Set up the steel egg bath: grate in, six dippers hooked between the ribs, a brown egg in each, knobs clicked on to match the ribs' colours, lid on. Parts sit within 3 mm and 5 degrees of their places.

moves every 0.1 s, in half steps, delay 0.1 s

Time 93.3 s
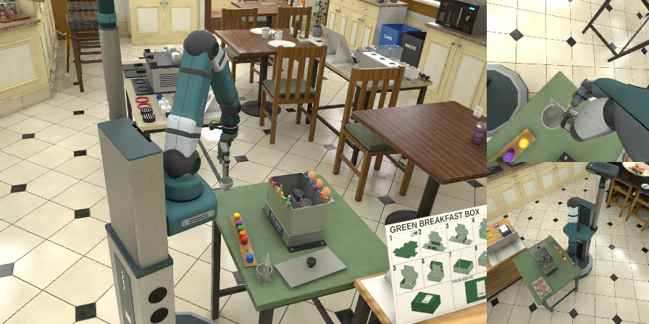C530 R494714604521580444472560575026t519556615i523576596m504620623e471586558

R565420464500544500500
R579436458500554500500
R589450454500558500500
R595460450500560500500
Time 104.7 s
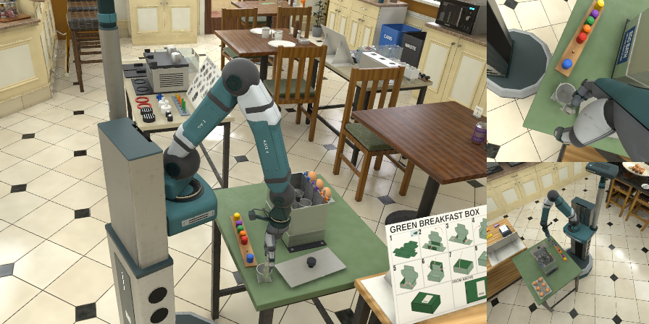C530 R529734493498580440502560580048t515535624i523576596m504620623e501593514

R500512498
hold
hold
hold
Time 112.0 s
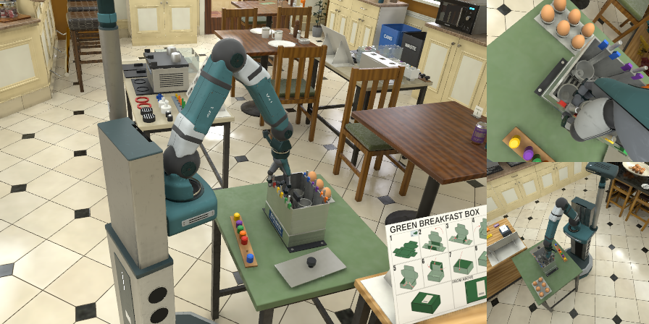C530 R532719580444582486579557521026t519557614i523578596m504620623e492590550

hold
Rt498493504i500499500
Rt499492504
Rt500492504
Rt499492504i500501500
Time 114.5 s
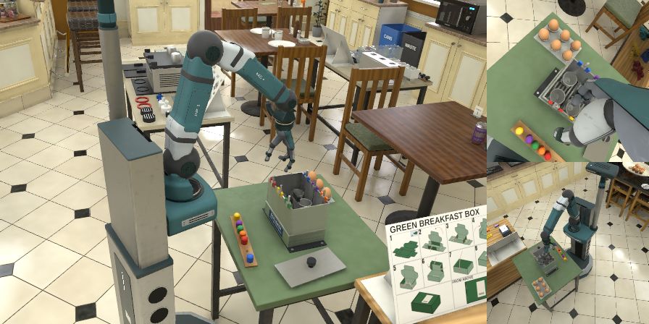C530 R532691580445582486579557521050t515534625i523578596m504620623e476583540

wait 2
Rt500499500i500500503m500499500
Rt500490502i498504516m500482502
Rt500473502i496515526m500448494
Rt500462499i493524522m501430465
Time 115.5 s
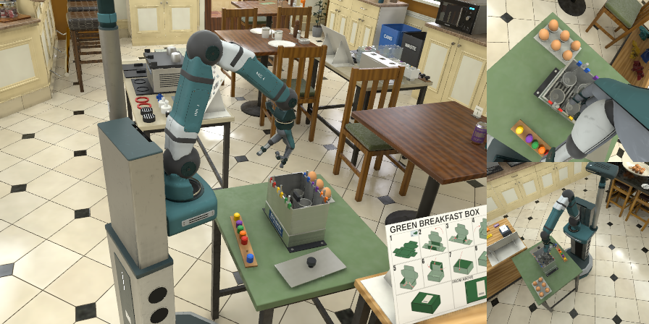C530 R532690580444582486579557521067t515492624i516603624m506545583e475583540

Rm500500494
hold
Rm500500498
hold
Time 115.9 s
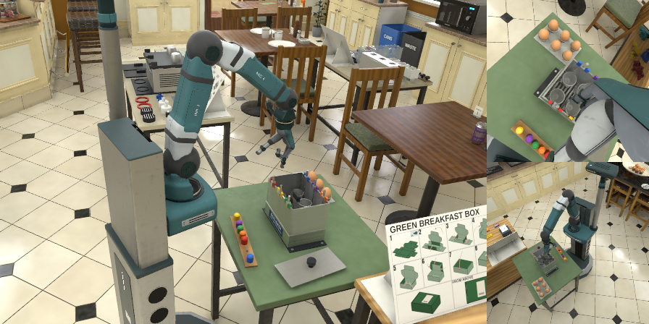C530 R532690580444582486579557521071t515488623i516605624m506544574e475583540

hold
R510504516502490496500t500516502i499490502
R525512535506480490500t500518502i499489502
R539528557508468484500i500487501
R550540571510458480500t500511500i500490500
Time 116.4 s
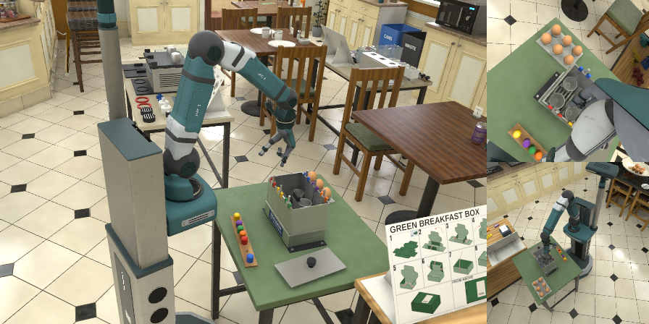C530 R535691584448584484579554528055t515500625i515597626m506543574e477583541

R556548581509454476500t500512500i500491500
R556550583509454474500t500511500i500490500
R556552583509456472500t500504500i500490500
R556552583509456472500t500502500i500492500
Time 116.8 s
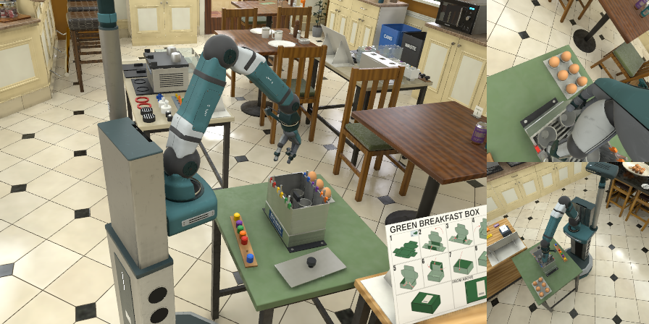C530 R545699597465591477575542551037t515512625i515586626m506543574e487588551

R556552581507458470500t500502500
R556552581507458470500t500498500
R556552581507460468500t501505499i501493499m500500499
R556554583507462468500t500501500i500499500m500500501
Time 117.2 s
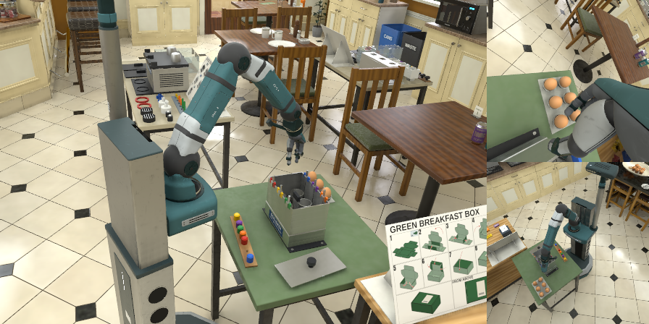C530 R559712616495597475559524577029t515516625i515577626m506543574e497596561

R556554581505464466500i500501500
R556554581503464466500m500500501
R556554579503464464500
R556554579503466464500
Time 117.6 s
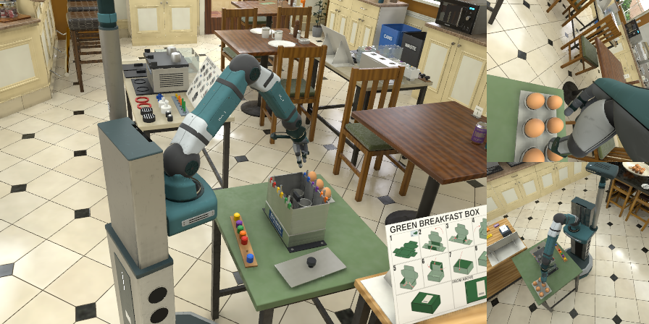C530 R572723633523595480540510591027t515517625i515576626m506543575e505608572

R554554577503470464500
R548554571501474466500
R531554547501482476500
R515548524502490488500
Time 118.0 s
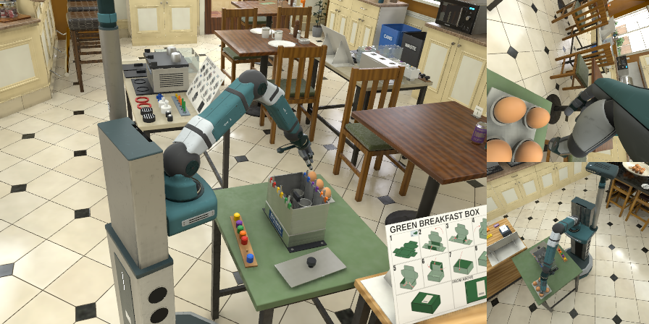C530 R584734649548587489520502598027t515517625i515576626m506543575e511624582

R504528510502496494500
R500510504
hold
hold
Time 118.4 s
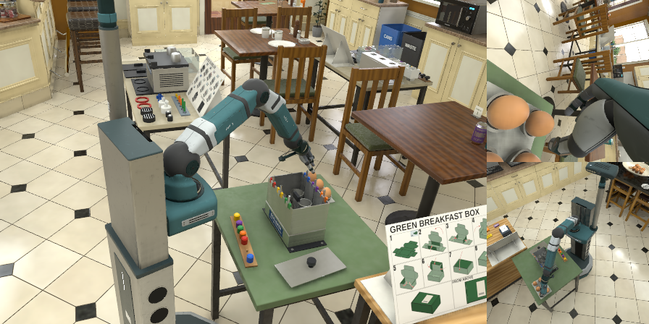C530 R586740652554584491516500599027t515517625i515576626m506543575e514630584

R500518500
R500536500500500502500
R500542500
R500534500500500500500
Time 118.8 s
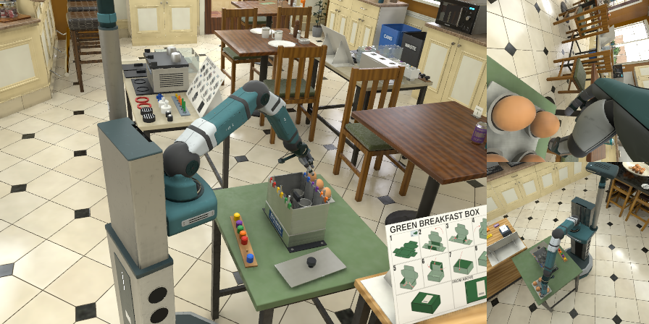C530 R586744652554584491516500599027t515517625i515576626m506543575e514633585

R498520500
R500506500
hold
hold
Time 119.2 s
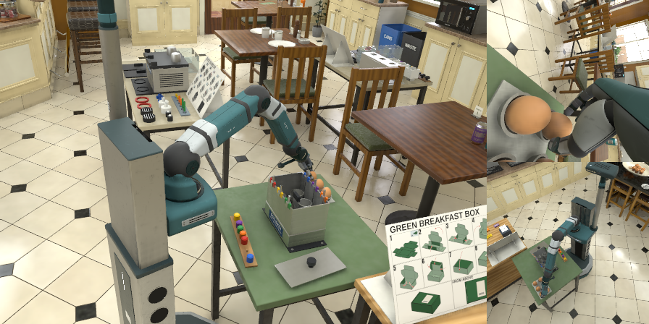C530 R586749652554584491516500599027t515517625i515576626m506543575e515636586

hold
Rt500506500i500494500
hold
Rt500506500i500494500
Rt500506500
Rt500504499i500495499m500500499
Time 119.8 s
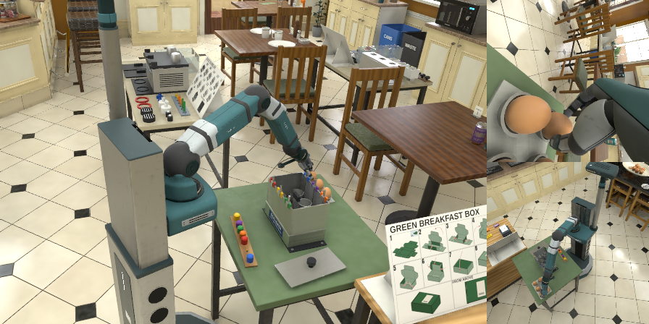C530 R586748652554584491516500599021t515521625i515572626m506543575e515636586

Rt501507498i501491498m500500497
Rt501509497i501489497
Rt501510498m500500497
Rt501511498i501489498m500500497
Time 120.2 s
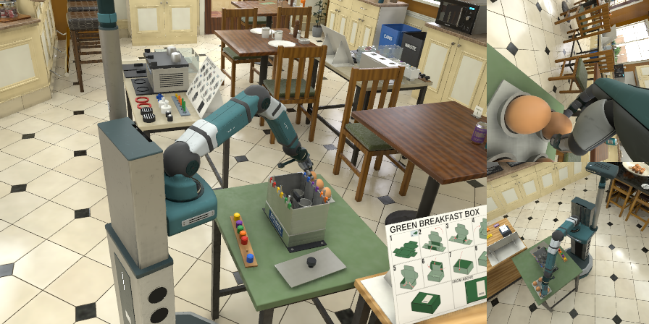C530 R586748652554584491516500599019t515523624i515569625m506543572e515636586

Rm500500497
Rt501512498m500500497
R500498500m500500497
R500488500m500500497
R500472500m500500497
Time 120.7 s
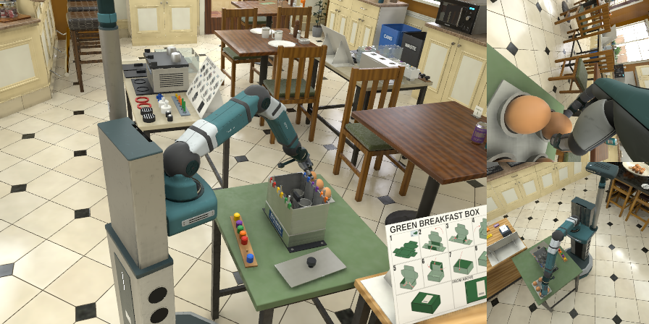C530 R586748652553584491516500599018t515523624i515570626m506543567e515636586

R498444498500502502500
R496422494500506508500i502488497m500501498
R492414482505520522500
R487420470505534536500
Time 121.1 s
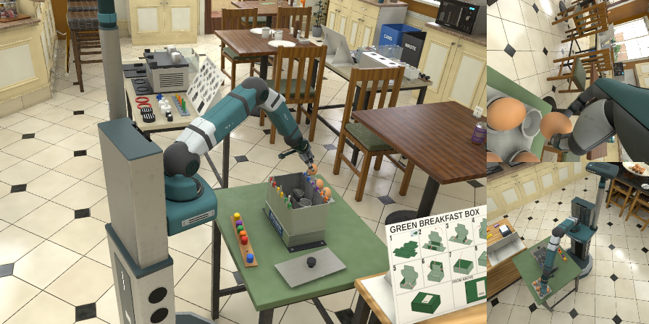C530 R586736651550586490519500598018t515523624i515569626m507544564e513629584

R485438462505542544500m500501499
R485458460505548546500
R485470460503550544500
R483474460503552542500
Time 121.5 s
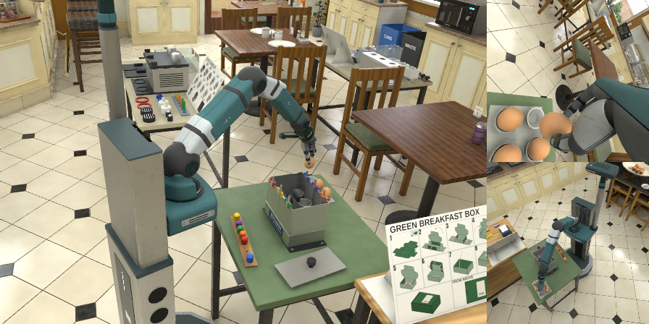C530 R581725644517597483548506588019t515523625i515569625m506545563e510618578

R483474458501552540500
R483474458499554538500
R485476458497554536500
R483478458497556536500
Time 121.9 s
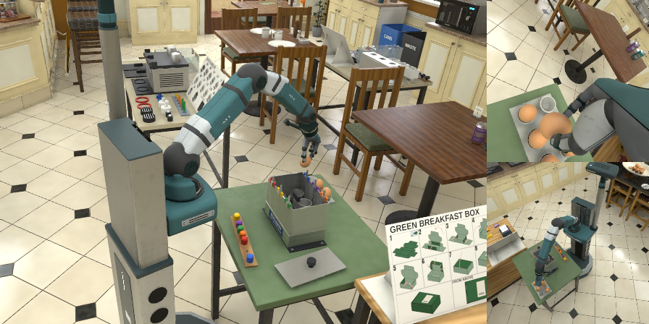C530 R576720636487598483570521568019t515523625i515569625m506545563e510614574

R483478458495556534500
R481478458493556532500
R481476458491556530500
R481476456489558528500
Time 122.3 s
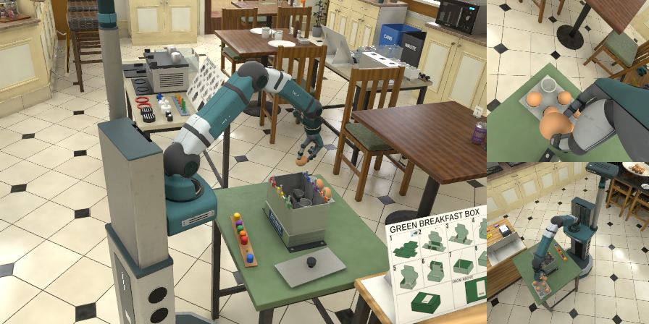C530 R571715627456589493585544530019t515523625i515569625m506545563e510612571

R481478456487558526500
R479480458487558524500
R477478459483558524500
R475476457481558524500
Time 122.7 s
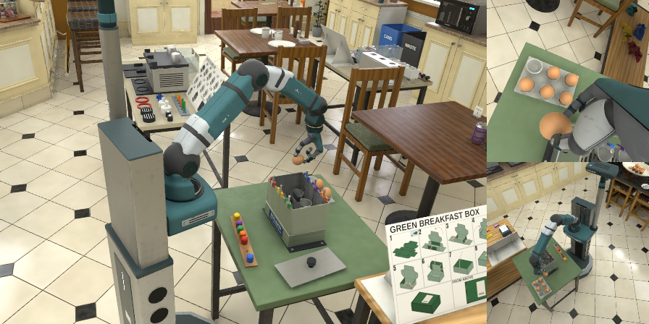C530 R566710619440580508579560490019t515523625i515569625m506545563e510610568

R477478457479558523500
R475478457476558521500
R475476459474556519500
R473476459472556517500
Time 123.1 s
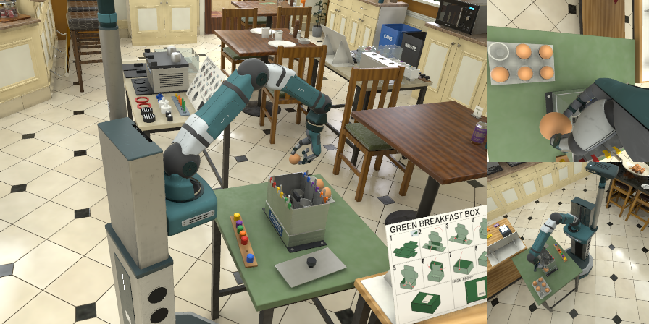C530 R561704610435573523556566450019t515523625i515569625m506545563e510608565

R473476459470554517500
R473476461468554515500
R473474461466552515500
R471474461462552513500
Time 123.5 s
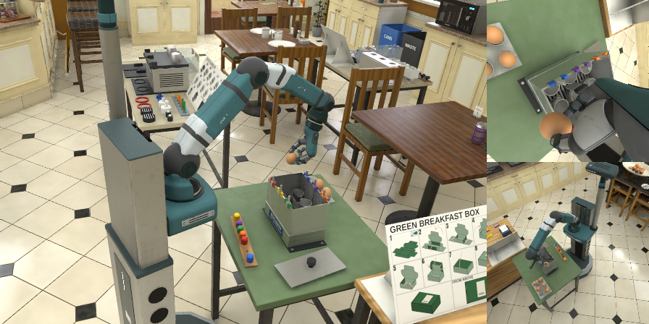C530 R556700603439572532528558423019t515523625i515569625m506545563e510606562

R471474463460550513500
R471476463458548511500
R471478463456546509500
R471486463454544509500
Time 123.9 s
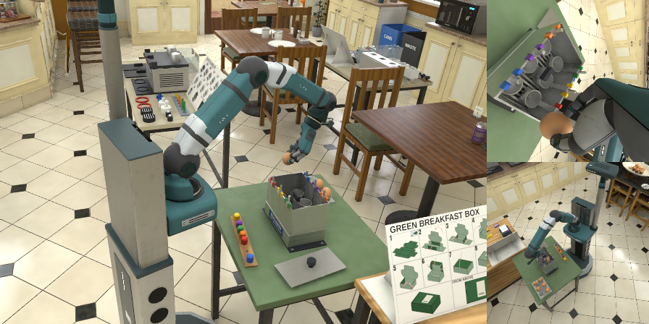C530 R551694594445577533492534406019t515523625i515569625m506545563e510605561

R473514467456538507500
R477546473462532507500
R488558484476518505500
R496552494490506502500
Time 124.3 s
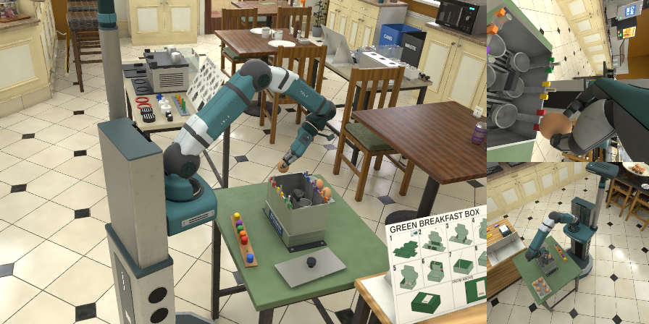C530 R545699586450584522462502408019t515523625i515569625m506545563e512608562

R498530500
R498510500
hold
R500500500
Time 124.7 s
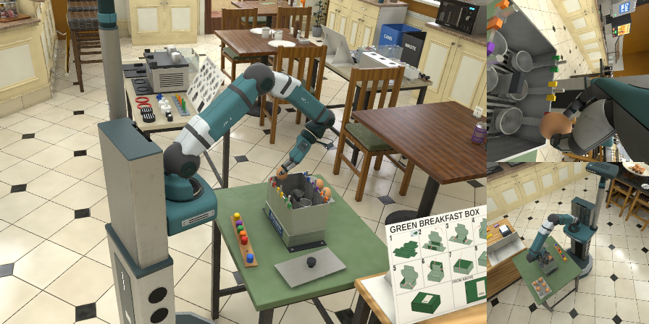C530 R545704586450584521461500408019t515523625i515569625m506545563e515611563

R500504500
R500522500
R500542500
R502558500
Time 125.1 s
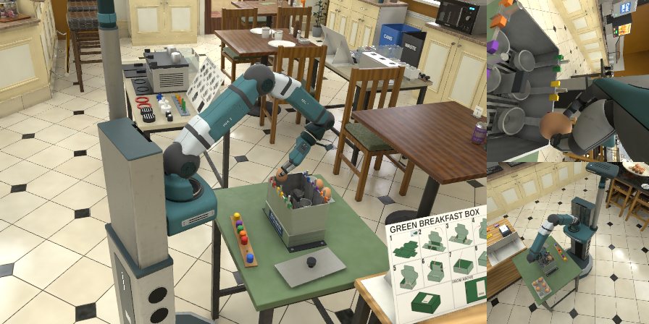C530 R545706586450584522461500408019t515523625i515569625m506545563e515612563

R502568500
R500570498
R500566498
R500554500
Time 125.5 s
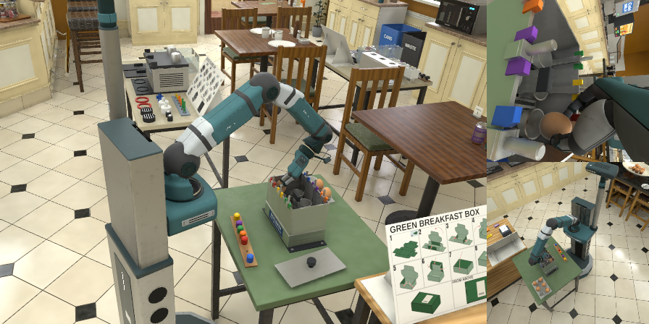C530 R545719586449584521461500408019t515523625i515569625m506545563e520619566

R500540500500500498500
R500528500
R500522500
R500514500
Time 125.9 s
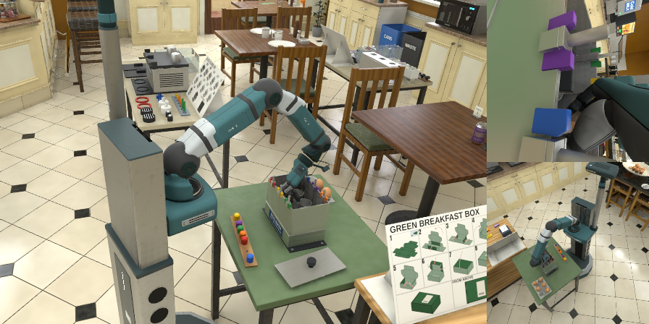C530 R545729585450584522461500408019t515523625i515569625m506545563e522624568

hold
hold
Rt501509498i501492498
Rt500503500i500497500
Rt500499500i500501500
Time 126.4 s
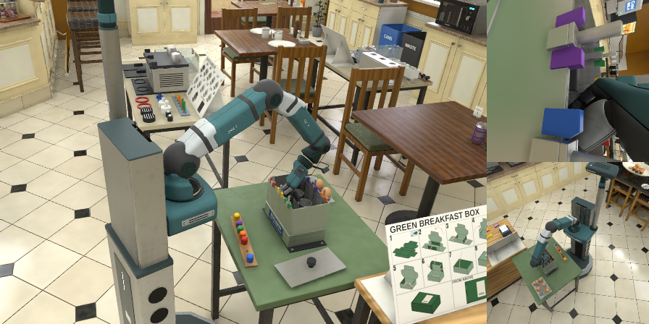C530 R545731586450584522461500408019t515523625i515569625m506545563e523625568

Rt500497500i500503500
Rt500496500i500506500
Rt500495500i500506500m500499505
Rt501497500i500504500m500500506
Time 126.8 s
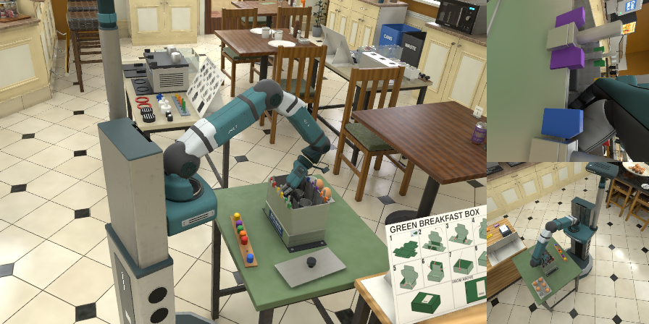C530 R545731586450584522461500408024t515519625i515572625m506545563e523625568

Rt501499500m500500506
Rm500500505
Rt500501500m500499505
hold
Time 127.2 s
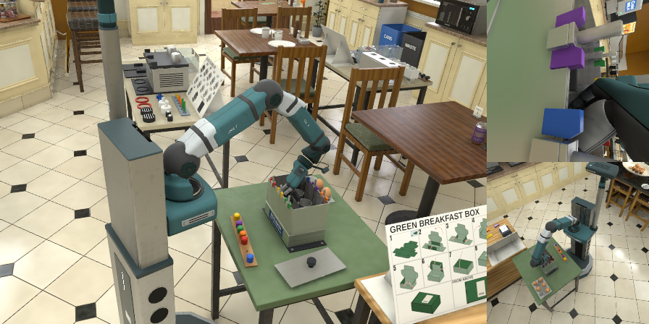C530 R545731586450584522461500408029t515517625i515576625m506545570e523625568

hold
R500482500
R500464500
R500448500
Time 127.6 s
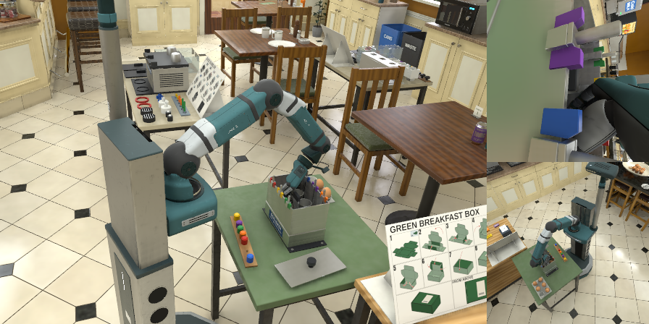C530 R545730586450584522461500408027t515518625i515576625m506544574e522624568

R500444500
R500442500
R500442500
R500442500
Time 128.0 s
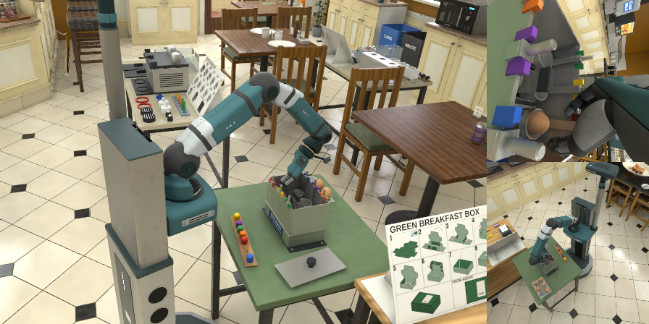C530 R545718586450584522461501408027t515518625i515576625m506544574e519618566

R500442500
R500442498
R500444498
R500450500
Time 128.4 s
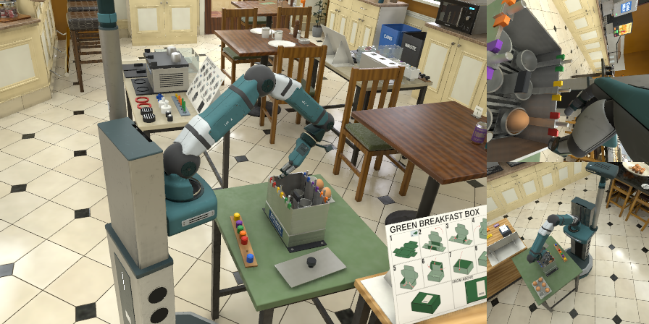C530 R545706586450584522461500408027t515518625i515576625m506544574e515612563

R500458500
R500476500
R502492500
hold
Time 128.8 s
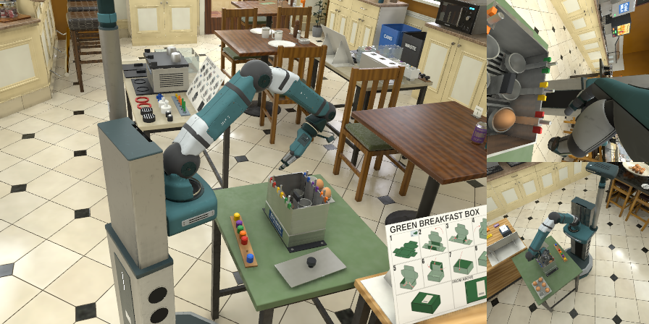C530 R545697586450584522461500408027t515518625i515576625m506544574e512608562

hold
B500500499
B500500495
B500500487
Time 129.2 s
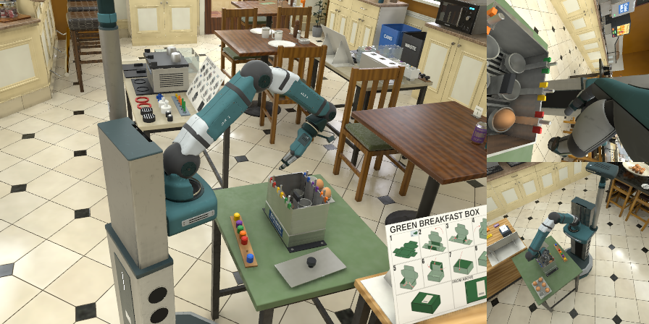C530 R545697586450584522461500408027t515518625i515576625m506544574e513608562

B499500477
B498500467
R500498496 B498500459
B498500451
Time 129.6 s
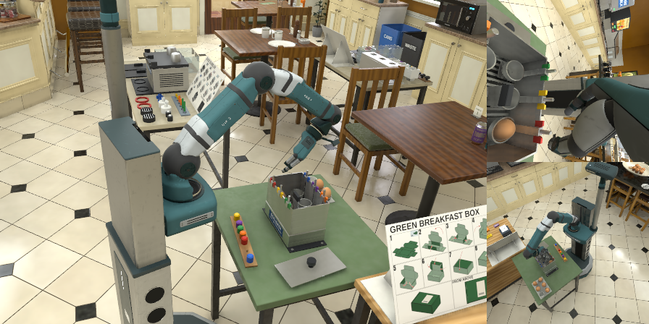C530 R549697579451584525455500411027t515518625i515576625m506544574e515608558

R502500498 B498500443
B498500435
R500500498500500500500 B498500430
R500500498 B497500425
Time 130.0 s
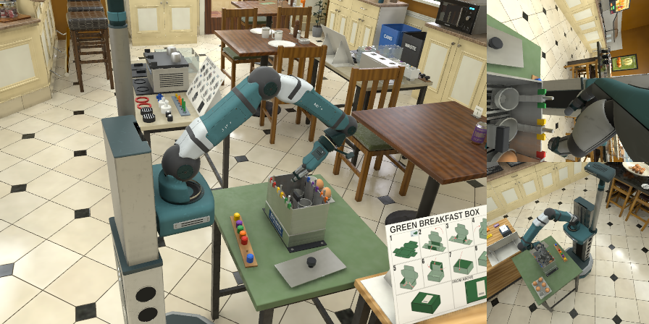C530 R556697562456584532441500419027t515518625i515576625m506544574e519608546

B497500421
B497500417
B497500416
B496500415
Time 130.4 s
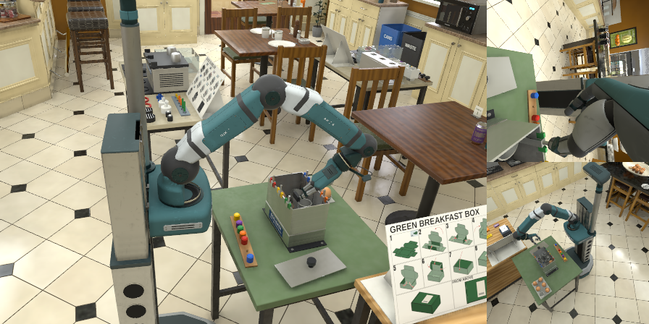C530 R561697535464584541424500434027t515518625i515576625m506544574e521608528

B496500415
B497500417
B497500419
B497500423
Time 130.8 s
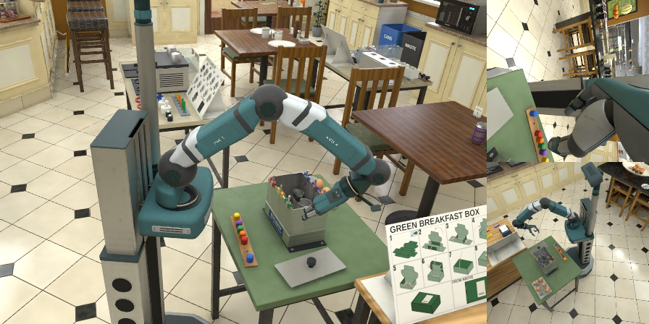C530 R559697506476584549411500455027t515518625i515576625m506544574e519608509

B497500427
B498500434
B498500440
B498500447
